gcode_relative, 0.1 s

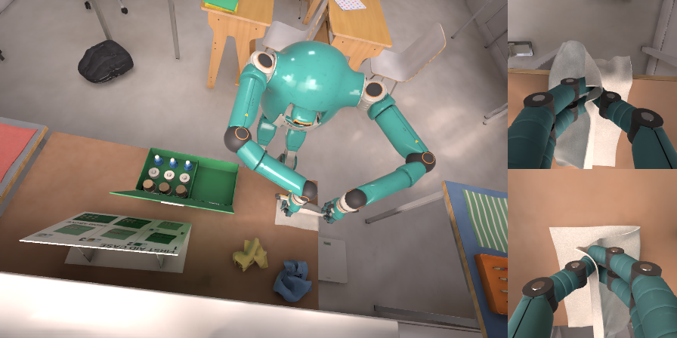R 518 -2 72, -1 -1 -100, -100 1 1, 0, tips 0 -4 146, 12 4 147, -12 5 147. L 517 184 70, 0 0 -100, 100 -1 0, 0, tips 0 5 147, 12 -4 148, -12 -5 148. Base. Camera 840 -290 1028, -45 12 -89, -11 98 18

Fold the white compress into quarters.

T1 G91 G1 X1.9 Y0.0 Z-2.0 A0.1 B0.6 C0.1 S0.0
T2 G91 G1 X0.9 Y0.0 Z-2.0 A-0.1 B0.6 C-0.1 S0.0
